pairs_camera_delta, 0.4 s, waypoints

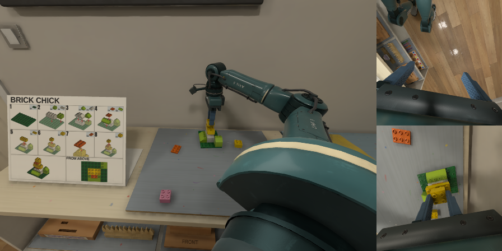R 101 -24 659, -1 85 53, -4 -53 85, 31. L -392 226 -39, 0 85 53, -66 40 -64, 110. Base. Head -49 32. Camera 447, 0 -85 -53

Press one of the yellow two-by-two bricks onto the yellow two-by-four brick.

R: position x=+1 y=+7 z=+1 rotation rx=+0.0 ry=+0.1 rz=-0.1 grip=-30 | L: position x=+0 y=-1 z=-1 | base forward=+0 left=+0 turn_left=+0.0
